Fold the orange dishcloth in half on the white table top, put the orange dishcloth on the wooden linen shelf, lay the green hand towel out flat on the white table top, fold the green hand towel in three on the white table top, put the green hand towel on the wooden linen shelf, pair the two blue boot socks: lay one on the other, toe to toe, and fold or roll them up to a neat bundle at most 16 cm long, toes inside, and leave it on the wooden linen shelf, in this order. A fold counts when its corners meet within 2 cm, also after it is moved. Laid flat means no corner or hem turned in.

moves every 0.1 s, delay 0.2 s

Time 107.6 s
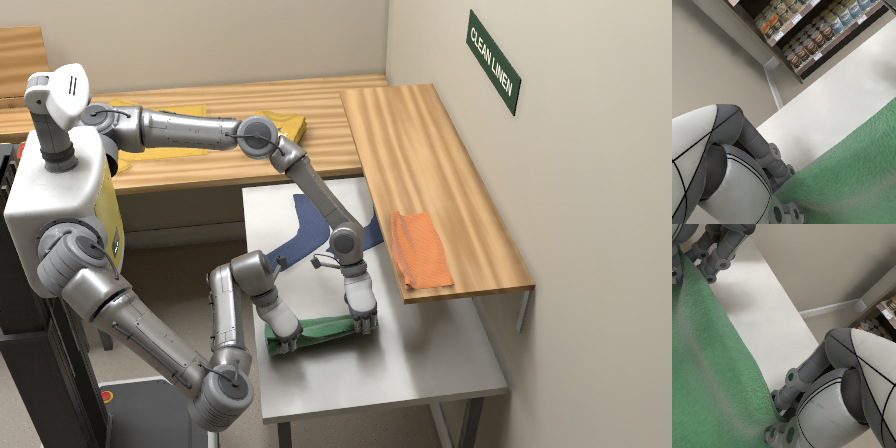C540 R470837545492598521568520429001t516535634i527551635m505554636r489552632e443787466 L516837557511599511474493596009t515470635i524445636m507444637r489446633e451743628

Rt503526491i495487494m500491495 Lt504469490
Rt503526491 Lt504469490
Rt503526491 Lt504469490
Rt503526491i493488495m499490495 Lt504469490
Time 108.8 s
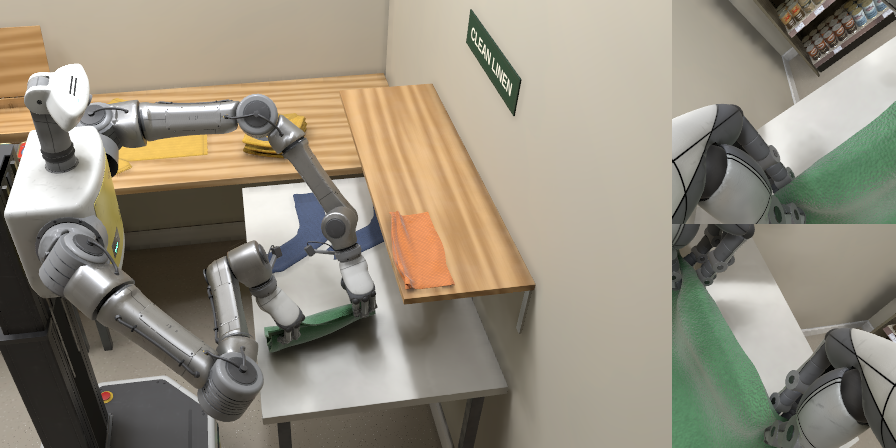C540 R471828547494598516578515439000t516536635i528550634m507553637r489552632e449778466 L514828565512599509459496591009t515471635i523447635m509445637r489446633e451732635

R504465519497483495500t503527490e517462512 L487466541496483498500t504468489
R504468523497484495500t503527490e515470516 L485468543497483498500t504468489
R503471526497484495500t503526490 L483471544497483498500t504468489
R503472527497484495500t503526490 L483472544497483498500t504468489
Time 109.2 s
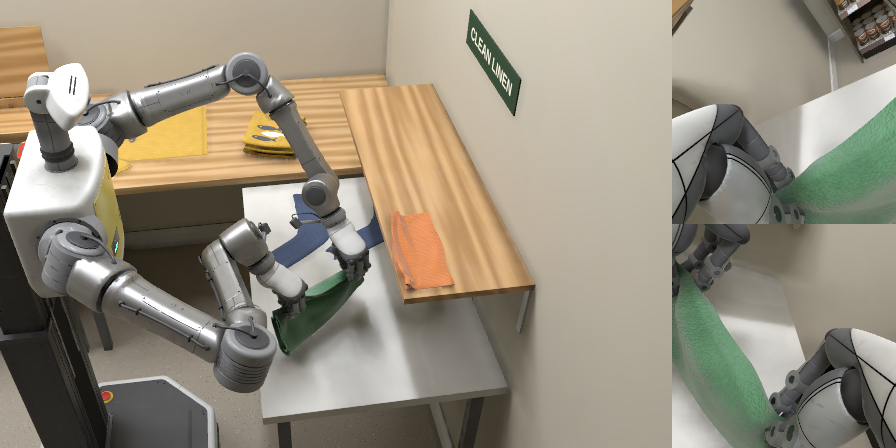C540 R474813553497599510592506460000t516536635i528550634m507553637r489552632e457759469 L510812581513599507437503578009t515471635i523447635m509445637r489446633e445709647

R504472527497484495500t503526490 L483472545497483498500t504468489
R504471528497484495500t503526490 L483472545497484497500t504468489e475471524
R504471527498484495500t503526490 L483472544497484497500t504468489e473477530
R504471528498484495500t503526490 L483472544497483498500t504468489e471480532
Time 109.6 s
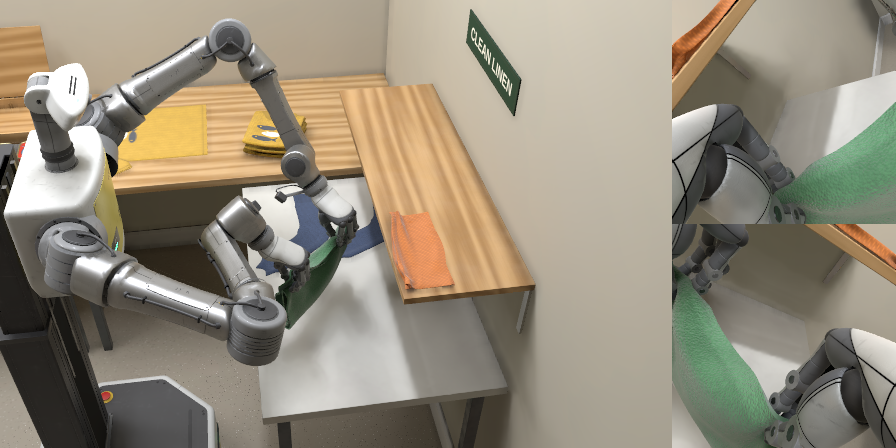C540 R476801564503600505598498483000t516536635i528550634m507553637r489552632e462750477 L503800600516599505420510559008t515471635i523447635m509445637r489446633e435692656

R506470527498484494500t503526490 L484470542497483498500t504468489e469483532
R509467527498484494500t503526490 L485468541497482498500t504468489e466486532
R513464526498483495500t503526490 L488465537497482498500t504468489e466487529
R517462526498483495500t503526490 L490462534497482497500t504468489e466487524
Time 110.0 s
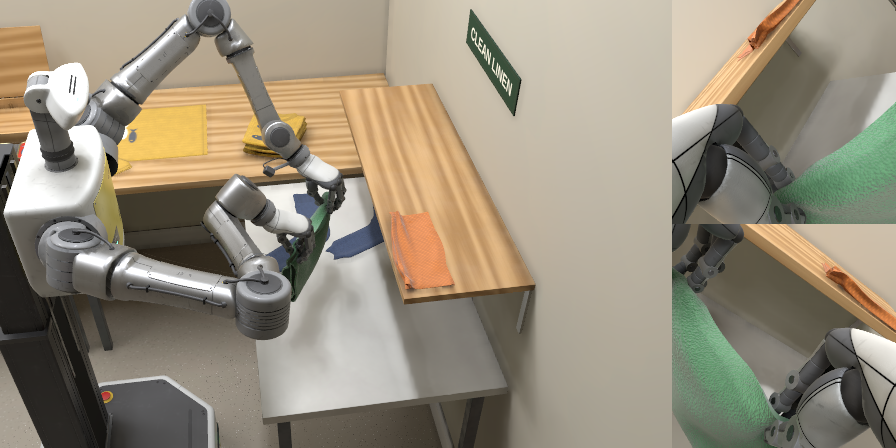C540 R479788576510599502599490507000t516536634i528550634m507553637r489552632e465741484 L496788619519598504409516537008t515471635i523448635m509445637r489446633e421682671

R520460525498483495500t503526490 L492460531497482497500t504468490e467486519
R522459525498483495500t503526490e501483507 L494459529496482498500t504468490e469486514
R524459524498483495500t503526490 L497458527496483498500t504468490e471490513
R526461523499483495500t503526490 L500460526497483497500t504468489e475498515
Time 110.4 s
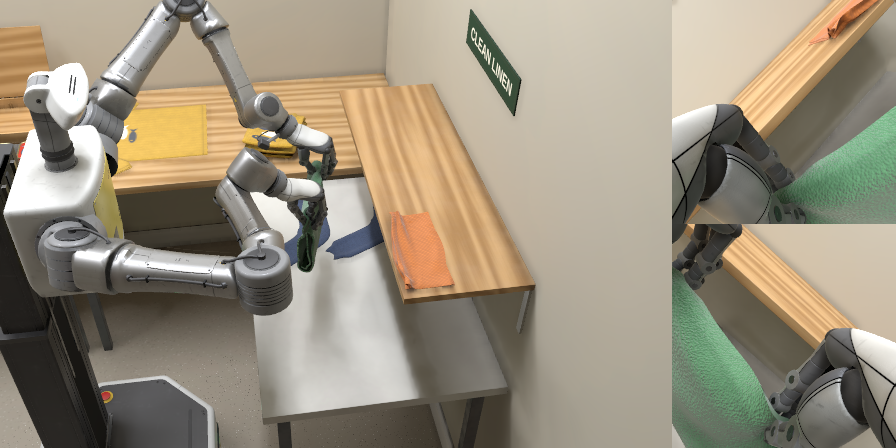C540 R487772587516599501594484532000t516536634i528550634m507553637r489552632e466730489 L492772634521598503403521511008t515471635i523448635m509446637r489446632e405677683

R532467521499486495500t503526490 L508466524498485497500t504468489e486504513
R538474518499489495500t503526490 L519473521498488497500t504468489e499508508
R544484514500493496500t503526490 L532483516499492498500t504468489e513516505
R547493509501496497500t503526490 L540492511500496498500t504468489e524524504
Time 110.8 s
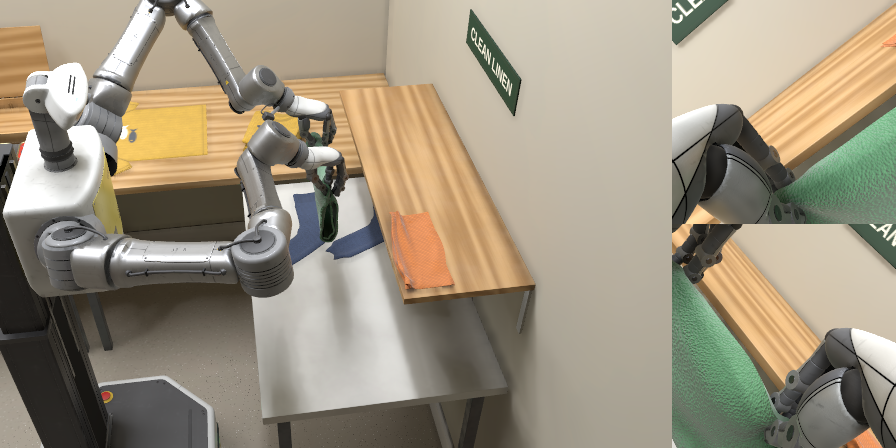C540 R500757598522597502583480552000t516536634i528550634m507553637r489552632e466722493 L494757645524597503404524488008t515471635i523448635m509446637r489446632e393675690

R548499506501498497500t503526490 L545497508501498497500t504468489e529527501
R548501505501499497500t503526490 L546499507t504468489e532523495
R546503504502500497500t503526490 L545502506500499497500t504468489e532517488
R543504503502500497500t503526490 L543502505500500496500t504468489e531514485
